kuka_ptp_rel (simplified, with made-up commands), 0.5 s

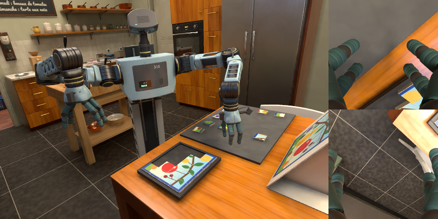R joints 125 69 -109 98 -75 102 144, 451 -362 261, 0 0 -100, 43 91 0, 112, tips 19 -66 131, 19 66 131, -19 66 131, -19 -66 131. L joints 101 41 -115 89 -85 71 27, 535 217 72, 7 2 -100, 94 -33 5, 58, tips 19 37 131, 19 -37 131, -19 -37 131, -19 37 131. Torso joints 637. Base. Camera 1146 -302 526, -88 31 -36, 36 93 -9

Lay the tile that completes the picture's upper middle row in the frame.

R: PTP_REL {A1 0.02, A2 -0.06, A3 0.02, A4 -0.11, A5 0.03, A6 0.05, A7 -0.04}
L: PTP_REL {A1 -0.39, A2 11.06, A3 -0.94, A4 -7.95, A5 2.91, A6 1.74, A7 -46.14}
L: GRIP(58.2)
